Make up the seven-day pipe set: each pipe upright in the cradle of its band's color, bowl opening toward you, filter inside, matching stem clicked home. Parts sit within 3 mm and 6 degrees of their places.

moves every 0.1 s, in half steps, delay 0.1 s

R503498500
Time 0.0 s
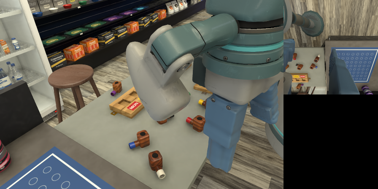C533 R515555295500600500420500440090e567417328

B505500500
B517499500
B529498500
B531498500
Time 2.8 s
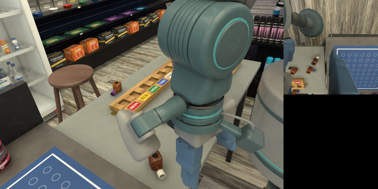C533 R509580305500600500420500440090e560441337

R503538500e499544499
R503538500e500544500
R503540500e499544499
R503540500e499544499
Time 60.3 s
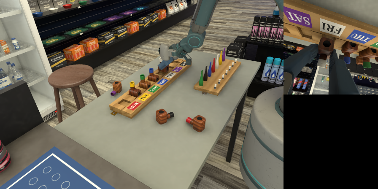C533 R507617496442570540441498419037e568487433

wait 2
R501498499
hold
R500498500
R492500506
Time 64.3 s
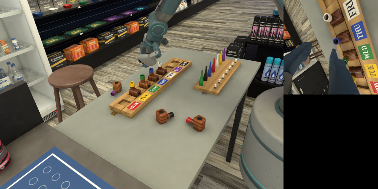C533 R487607483476587543516547413055e552482413

R471502484510478471500
R471502484510478471500
R471500484509478470500
R471500484509478470500
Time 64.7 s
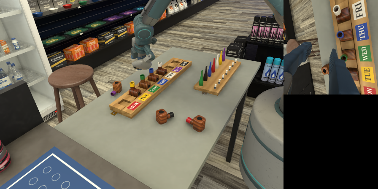C533 R481608480488588546540547422055e545486411

R471502484509478470500
R471502484509478470500
R470500485509480470500
R468500484509480470500
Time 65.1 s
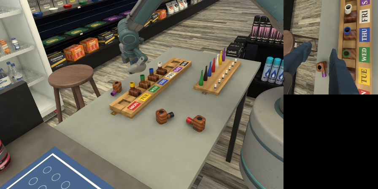C533 R474609477500586551562540433055e537492408

R470502483507480469500
R468502484507480469500
R467502483509482467500
R465504481509484467500
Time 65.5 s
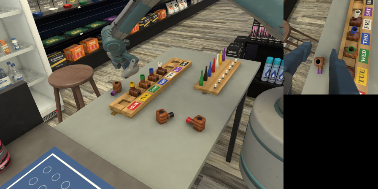C533 R467610474512582556579526445055e528500404

R467508483506484467500
R470510485506486470500
R474514487506488473500
R480518489505492480500
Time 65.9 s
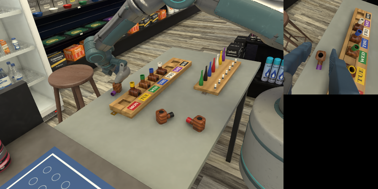C533 R459612470524575562589508456055e519514401

R488520492502496489500
R496516496
R501508499
hold
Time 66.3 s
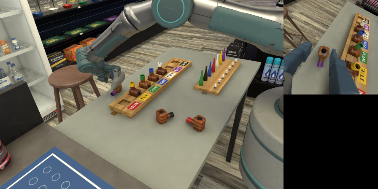C533 R455616468529571564591499459055e515524399

hold
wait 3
R504496501
hold
hold
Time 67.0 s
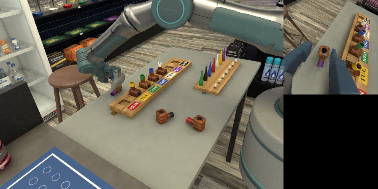C533 R455617468529571565591500459055e515524399

hold
R506516500
R507536501
R506554503
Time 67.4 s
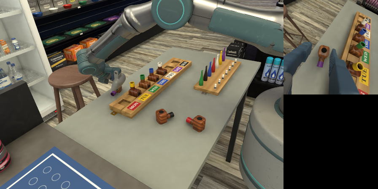C533 R456619469529571565591500459055e515524400

R504556501
R504544498
R503524500
hold
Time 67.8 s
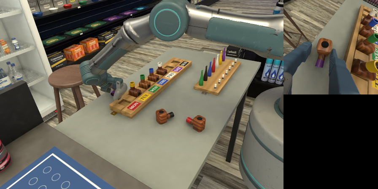C533 R456630469529571565591500459055e513532400

R504500498
hold
hold
R503496500500500500460
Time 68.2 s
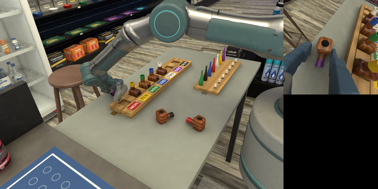C533 R456631469529571565591500459055e513533401

R503498500500500500460
R503498500500500500460
R503498500500500500462
hold
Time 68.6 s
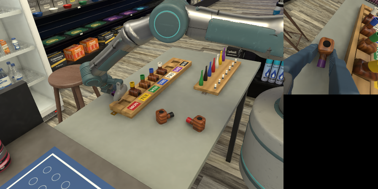C533 R456631469529571565591500459037e513533401

hold
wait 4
R504482498
R506464500500500503500
R510444504500502514500
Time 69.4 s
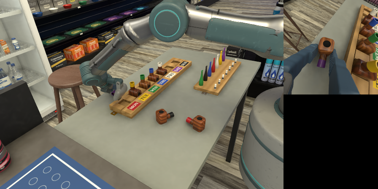C533 R456629469529571565591500460037e513533400

R519436512501506523500
R535444522500512530500
R548462528498516534500
R555474532497518535500
